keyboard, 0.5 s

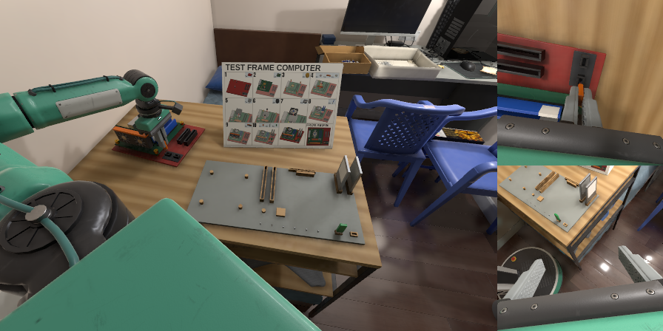R 476 285 108, -39 73 56, 80 -4 60, 110. L -297 496 569, 1 100 0, -31 1 -95, 7. Base. Head 40 47. Camera 572, 0 73 68, 100 0 0

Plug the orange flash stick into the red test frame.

L> d1 f2 s1 j1 x6
